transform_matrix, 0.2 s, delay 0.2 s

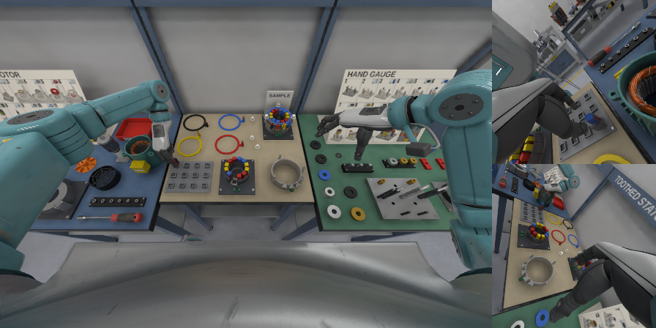R 388 -254 252, 0 0 -100, 71 71 0, 96, tips 15 -12 123, 21 106 124, 4 106 125. L 457 284 95, 0 -2 -100, 100 10 0, 20, tips 15 -23 125, 15 -71 126, 7 -44 74. Base. Camera 109 0 612, 51 0 -86, 0 -100 0
right matrix: -0.707 0.707 0.000 0.388 0.707 0.707 -0.002 -0.254 -0.002 -0.001 -1.000 0.252; gripper: 0.096; thumb: 0.015 -0.012 0.123; index: 0.021 0.106 0.124; middle: 0.004 0.106 0.125
left matrix: -0.099 0.995 0.000 0.457 0.995 0.099 -0.021 0.284 -0.021 -0.002 -1.000 0.095; gripper: 0.020; thumb: 0.015 -0.023 0.125; index: 0.015 -0.071 0.126; middle: 0.007 -0.044 0.074
base: 0.000 0.000 0.000

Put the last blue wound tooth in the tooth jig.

right matrix: -0.707 0.707 0.000 0.388 0.707 0.707 -0.001 -0.254 -0.001 -0.001 -1.000 0.252
left matrix: 0.002 1.000 -0.004 0.459 1.000 -0.002 -0.001 0.295 -0.001 -0.004 -1.000 0.093; gripper: 0.019; thumb: 0.016 -0.023 0.125; middle: 0.006 -0.043 0.074
